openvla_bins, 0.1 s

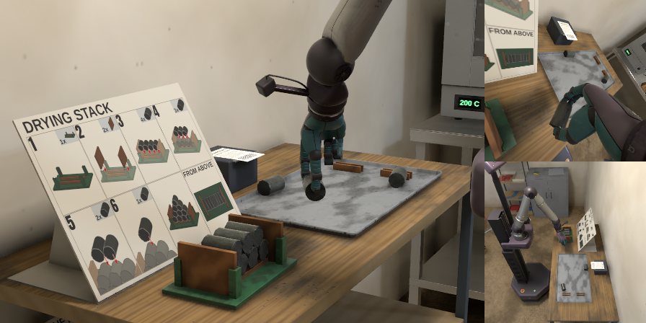R 124 35 1406, 1 99 11, -2 -11 99, 51, tips 15 13 124, 24 79 125, 6 79 126, -10 42 56, -22 42 51. Base. Camera 502, -1 -97 -25

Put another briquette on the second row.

120 129 119 128 113 124 96 128 128 128 128 128 128 128 128 128 128 128 128 128 128 128 128 128 128
